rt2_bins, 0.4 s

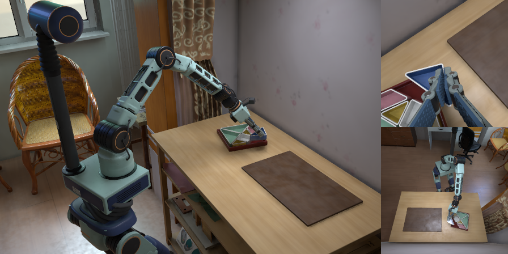R 696 -229 107, 44 -46 -77, -71 -70 2, 2. Base. Camera -702 -1068 1009, 65 60 -47, 66 -75 -5

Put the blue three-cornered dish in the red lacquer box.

0 158 152 112 129 128 161 255 128 128 128
